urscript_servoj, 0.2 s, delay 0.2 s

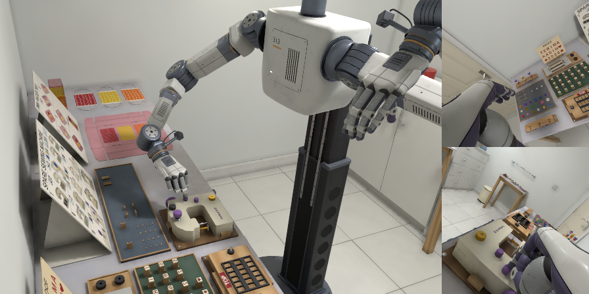R joints 41 40 -73 83 118 -52 -84, 429 -69 74, -12 34 -93, -9 93 35, 0, tips 21 44 80, 17 48 124, 6 43 74, -10 40 66, -22 39 60. L joints -49 74 100 122 96 -102 17, 315 473 536, 0 0 -100, -100 0 0, 96, tips 15 12 123, 21 -106 124, 4 -106 125, -13 -107 122, -28 -104 102. Torso joints 836. Base. Camera 939 921 859, -48 -74 -48, -85 53 4
servoj([0.7175, 0.6896, -1.2732, 1.4525, 2.0645, -0.8996, -1.4645]) # right
rq_move(255) # right
set_thumb([0.021, 0.044, 0.080]) # right
set_index([0.017, 0.048, 0.124]) # right
set_middle([0.006, 0.043, 0.074]) # right
set_ring([-0.010, 0.040, 0.066]) # right
set_little([-0.022, 0.039, 0.060]) # right
servoj([-0.8621, 1.2962, 1.7427, 2.1241, 1.6788, -1.7772, 0.2892]) # left
rq_move(0) # left
set_thumb([0.015, 0.012, 0.123]) # left
set_index([0.021, -0.106, 0.124]) # left
set_middle([0.004, -0.106, 0.125]) # left
set_ring([-0.013, -0.107, 0.122]) # left
set_little([-0.028, -0.104, 0.102]) # left
set_torso([0.836])
set_base([0.000, 0.000, 0.0000])

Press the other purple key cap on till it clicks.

servoj([0.8753, 0.7676, -1.3703, 1.6999, 1.8290, -0.8482, -1.1025]) # right
set_middle([0.006, 0.043, 0.075]) # right
set_ring([-0.010, 0.040, 0.067]) # right
servoj([-0.8598, 1.2954, 1.7466, 2.1226, 1.6813, -1.7818, 0.2876]) # left
set_base([0.000, 0.000, -0.0003])
